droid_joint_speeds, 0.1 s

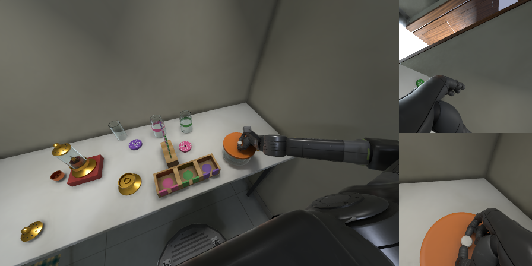R joints 20 87 -50 128 18 -49 121, 395 -358 86, 30 34 -89, 77 -64 1, 8, tips 18 30 107, 18 62 108, 7 45 62, -10 43 56, -22 42 51. L joints -3 30 92 138 70 -83 98, 221 541 447, 96 -23 18, -27 -93 24, 96, tips 15 12 123, 21 -106 124, 4 -106 125, -13 -107 122, -28 -104 102. Torso joints 322. Base. Head -20 46. Camera 74 -27 613, 64 -24 -73, -34 -94 1

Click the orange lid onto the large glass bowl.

[0.03, 0.07, 0.03, 0.07, 0.08, -0.02, -0.02, 1.00, 0.000, 0.000, 0.000, 0.000, 0.000, 0.000, 0.000, 0.000, 0.000, 0.000, 0.000, 0.000, 0.000, 0.000, 0.000, 0.00, 0.00, 0.02, 0.00, 0.02, 0.00, -0.01, 0.00, 0.000, 0.000, 0.000, 0.000, 0.000, 0.000, 0.000, 0.000, 0.000, 0.000, 0.000, 0.000, 0.000, 0.000, 0.000, 0.000, 0.000, 0.000, 0.00, 0.00, 0.00]
